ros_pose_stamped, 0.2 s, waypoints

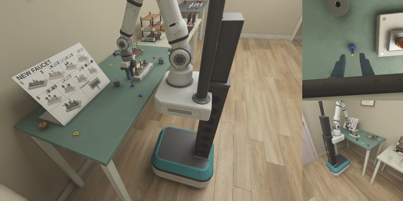R 376 22 941, 1 0 -100, -8 -100 0, 31. Base. Camera -61 795 1457, 29 -71 -64, -95 -31 -8
pose: {position: {x: 0.3757, y: 0.0221, z: 0.9413}, orientation: {x: 0.999, y: -0.040, z: 0.006, w: 0.001}}
gripper: {position: 0.0307}
base: {forward: 0.0000, left: 0.0000, turn_left: 0.000}

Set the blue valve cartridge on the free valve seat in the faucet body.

pose: {position: {x: 0.3749, y: 0.0219, z: 0.9378}, orientation: {x: 0.999, y: -0.044, z: 0.003, w: 0.000}}
base: {forward: 0.0003, left: 0.0000, turn_left: 0.001}
